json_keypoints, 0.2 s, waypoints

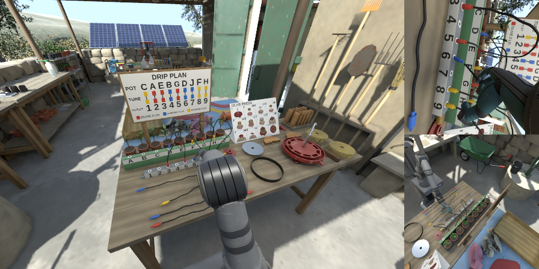R 586 -108 952, 45 -62 -65, 86 50 11, 35, tips 13 10 91, 11 79 91, 5 37 62. Base. Head -20 34. Camera 31 133 1513, 77 -28 -57, -34 -94 1
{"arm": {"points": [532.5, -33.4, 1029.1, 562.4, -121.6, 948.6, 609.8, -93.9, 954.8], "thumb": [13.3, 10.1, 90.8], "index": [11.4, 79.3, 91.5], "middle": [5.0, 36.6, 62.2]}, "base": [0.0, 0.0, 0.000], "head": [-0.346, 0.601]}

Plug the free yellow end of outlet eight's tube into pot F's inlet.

{"arm": {"points": [524.2, -44.2, 1031.4, 561.8, -127.4, 950.9, 596.4, -107.6, 956.7], "thumb": [13.2, 9.9, 90.8], "index": [15.7, 46.0, 81.0], "middle": [4.9, 36.6, 61.4]}}
